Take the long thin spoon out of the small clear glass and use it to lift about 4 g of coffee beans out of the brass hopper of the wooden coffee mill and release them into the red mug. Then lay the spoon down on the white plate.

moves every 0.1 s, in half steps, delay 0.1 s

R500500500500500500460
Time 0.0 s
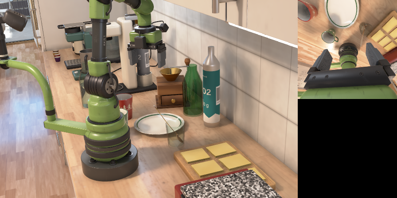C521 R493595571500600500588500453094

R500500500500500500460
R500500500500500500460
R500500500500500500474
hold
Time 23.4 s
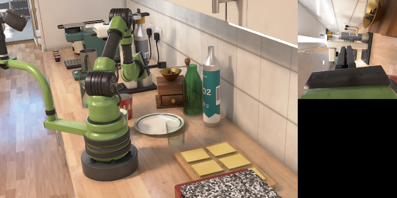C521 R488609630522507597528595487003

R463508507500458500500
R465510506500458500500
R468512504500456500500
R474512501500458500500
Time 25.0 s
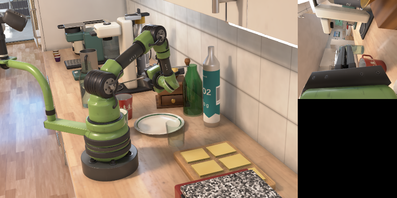C521 R491621625453507588529595508003

R546520482500494500500
R538516485
R529512490500496500500
R519508494
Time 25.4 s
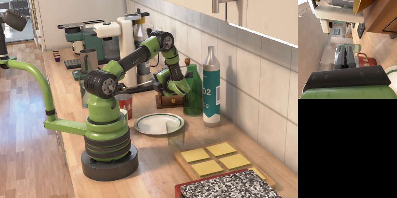C521 R498624622450507587529595509003

R512506497
R506502497
hold
hold
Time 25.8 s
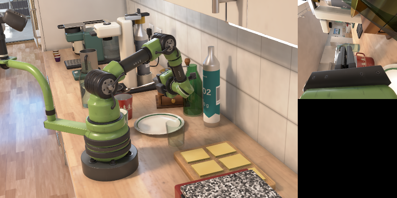C521 R500625622450507586529595510003

hold
R498502500500500496500
R496506500499500490500
R492508501498500480500
R488508500497500472500
R482496498495502462500
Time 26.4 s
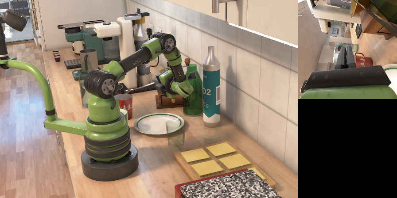C521 R500626622450509586533594509003

R478484499494504454500
R472472500492504451500
R468466500490504449500
R464466500490506449500
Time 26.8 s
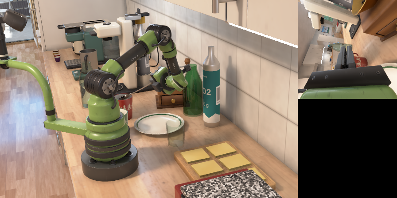C521 R497624622455523586553585506003

R462468501490506451500
R468474500493504459500
R474482499494502470500
R484490500498502482500
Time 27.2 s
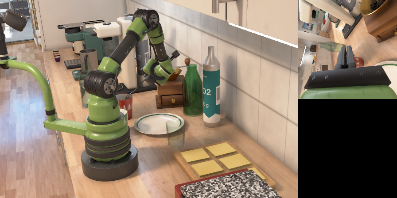C521 R491619622466538586574568499003

hold
hold
hold
hold
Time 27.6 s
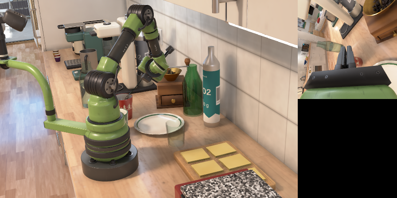C521 R489618622470541586579562498003

hold
R504496498499502504500
R507492495499504508500
R513484492500508516500
R513478490503512522500
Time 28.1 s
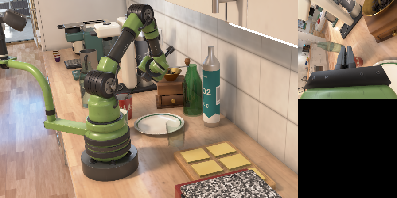C521 R490617622470541586577563497003

R501476494505514528500
R484478498508516529500
R449488510509514527500
R422496522513514523500
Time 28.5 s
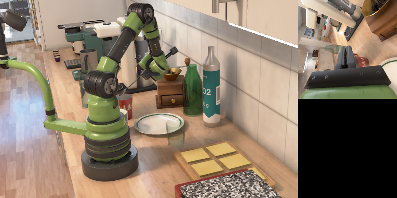C521 R490614621471534589567574493003

R409494532516516514500
R416484537517522504500
R446458539521534491500
R483430538522546481500
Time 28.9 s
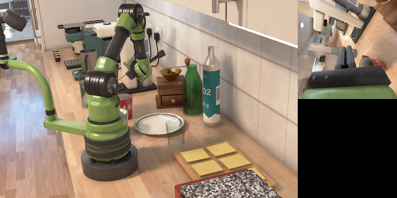C521 R477612626478525594561579493003

R514404534525558475500
R536388532527564470500
R548378530528570468500
R554372530528572466500
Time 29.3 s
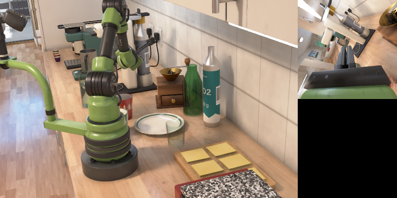C521 R478598632510513599568571484003

R554372528528572468500
R553374524526572468500
R553382522525572471500
R550394516519572475500
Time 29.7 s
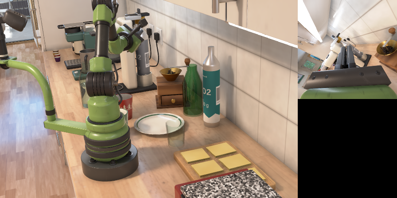C521 R487578636547493588571562467003

R549428508510570487500
R548464500500570500500
R547506490490568515500
R544536482481568529500
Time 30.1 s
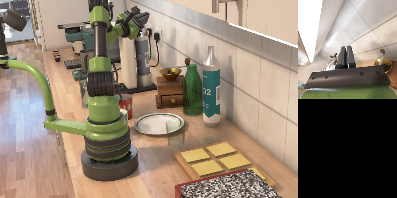C521 R495567638575485564558560445003

R541558477476566537500
R539568473475566541500
R539574473475564543500
R535574471475564543500
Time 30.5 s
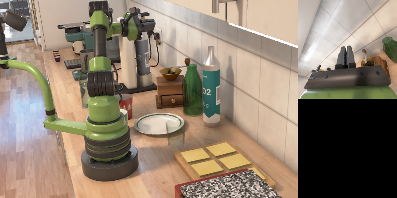C521 R501575634594507533523560423003

R531570474477560541500
R525562477479552539500
R518548482484540530500
R512534486489528522500
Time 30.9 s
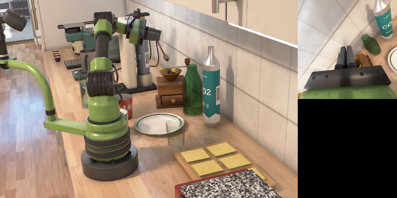C521 R506585630596529501485550415003

R507520491494516513500
hold
hold
hold
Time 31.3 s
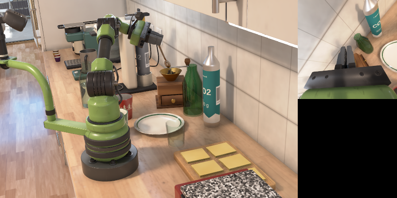C521 R507589629593536490473545415003

hold
R502510502
R502522504
R505538505
R505548507
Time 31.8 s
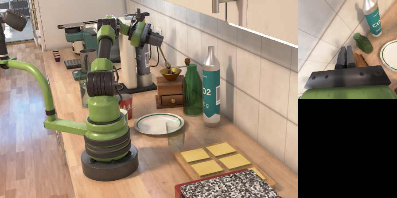C521 R508591629593537490473546415003

R509550509500498502500
R511544511501494506500
R513538510501492508500
R514532512501490508500
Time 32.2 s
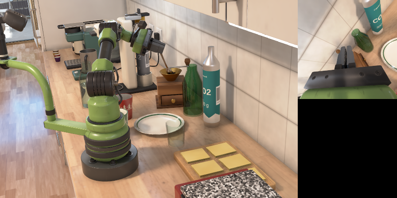C521 R509598630592538492474545415003

R514528512500492504500
R512524513500494502500
R509522511502494498500
R507520509501492496500
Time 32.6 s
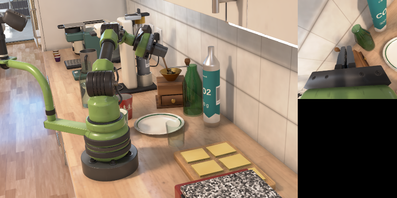C521 R511602632592540495476545414003

R506516503503486492500
R508514499506480485500
R509512493508476483500
R509514489512476482500
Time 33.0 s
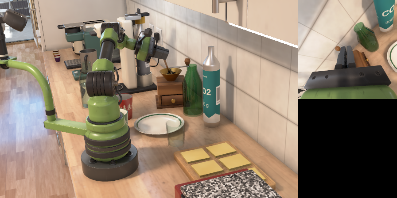C521 R512605633594535504485549414003

R510516481516478486500
R509518475523480487500
R511520472527482491500
R513522472529484490500
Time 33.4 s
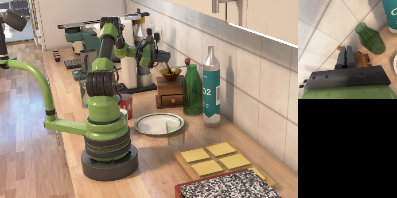C521 R514607630595525519501558418003

R513520474529486492500
R509518479524488495500
R506512485516492496500
hold
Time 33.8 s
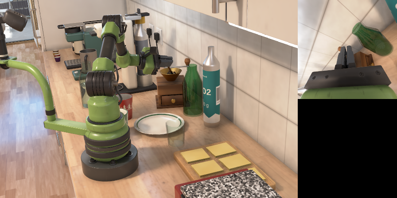C521 R515610627594518530510569428003

hold
hold
hold
hold
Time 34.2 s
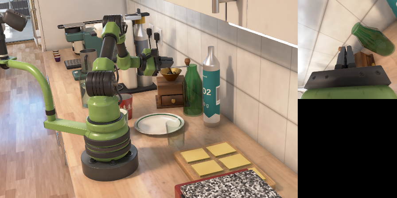C521 R516610626593517531511571430003

hold
hold
hold
R502502498500504502500
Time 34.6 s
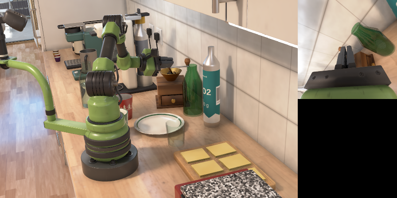C521 R516610626593516531511571431003

R501504496500506504500
R501504496503508508500
R501504496505510509500
R503504496505512511500
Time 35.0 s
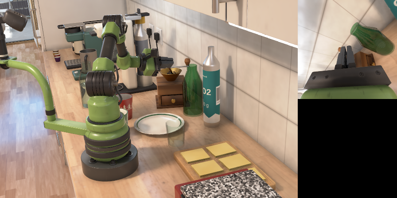C521 R516611626594518529507573432003

R503504496507512511500
R501504496507512511500
R501504496507510511500
R502504498507510511500
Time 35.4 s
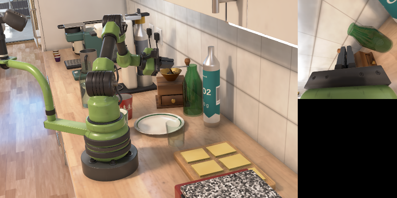C521 R516611625594523525499576435003

R502504498507510511500
R502502498509510511500
R500502498509510511500
R500504496509510511500
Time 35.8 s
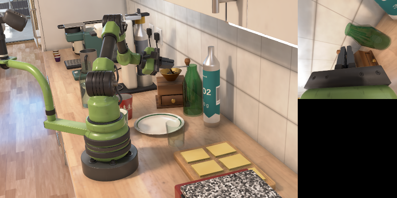C521 R516612625594528521491578438003

R500506496511510511500
R500508496513508508500
R499508494515508506500
R499510494515506506500
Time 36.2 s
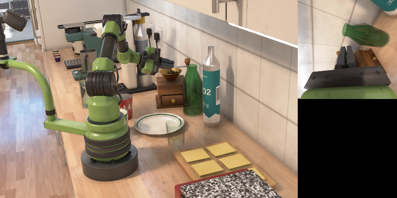C521 R516613624593532518483581444003

R499510494515506506500
R499512494515506506500
R499512494517506506500
R497512494517506504500
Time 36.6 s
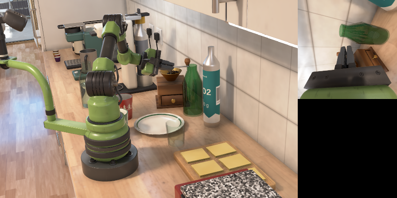C521 R516614623593533518479584450003

R498512496517506504500
R498512496517508504500
R498512496515508506500
R496512499515506504500
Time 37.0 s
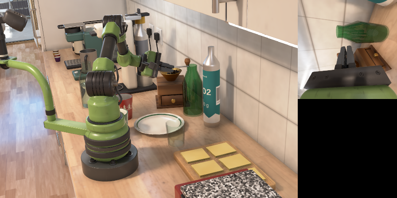C521 R516616622593534517475588460003

R496512499514506502500
R494512499516506498500
R492512499515506494500
R492512501515506492500
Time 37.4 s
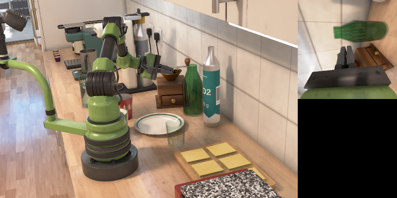C521 R515618622593533517473591468003

R490514501513506490500
R490514503513506490500
R490514503513506490500
R492512503513506492500
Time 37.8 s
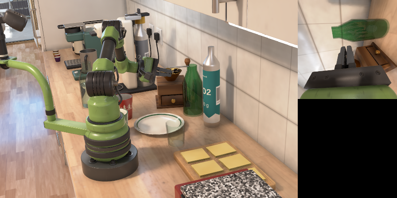C521 R514620622595527516477594476003

R494510503511506493500
R496508500
hold
hold
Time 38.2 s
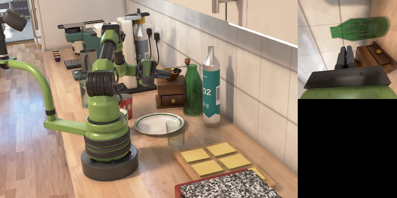C521 R513622623596523514480596482003

hold
hold
hold
hold
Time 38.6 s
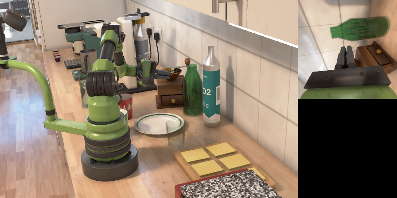C521 R513622623596523514480596482003

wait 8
R504498498498498500500
R509496495496494500500
R519492488492486501500
R524488483488480501500
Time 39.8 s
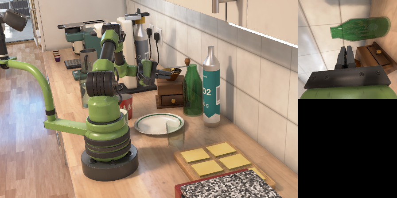C521 R513622622596523516480596481003

R528486480486478504500
R524486479484480504500
R511486478486490502500
R493488479488500501500
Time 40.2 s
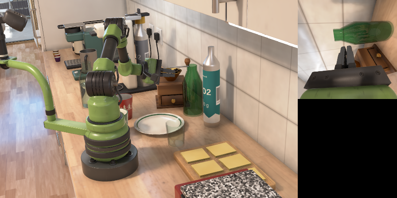C521 R517620620594525525482595473003

R477490479492512501500
R465490480494520501500
R457492481496526500500
R454490486498526500500
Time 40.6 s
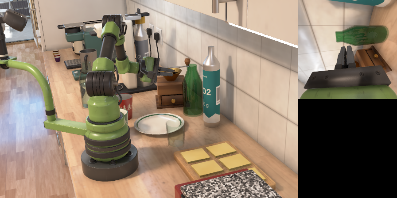C521 R514618616594527520480593470003

R454490486500526500500
R456488487502526500500
R462486489502522500500
R471484492504518498500
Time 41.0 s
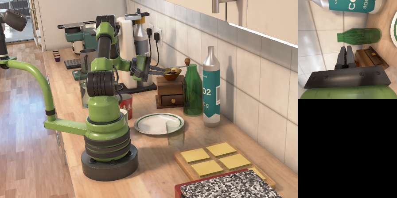C521 R507616614596527506476593473003

R481480494507510495500
R489478495509506495500
R496480497509502495500
R498484496
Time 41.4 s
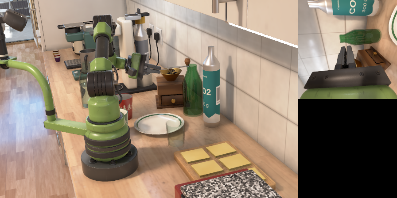C521 R504613613597525501476595478003

hold
hold
R500498500502500500500
hold
hold
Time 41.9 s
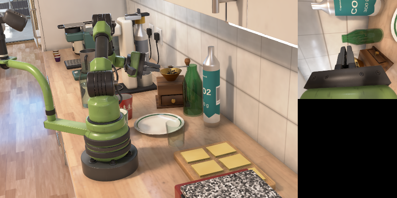C521 R504611613597524502477595480003

hold
R500494502494500501500
R502486502488498503500
R502472504475496509500
R505460505464494515500
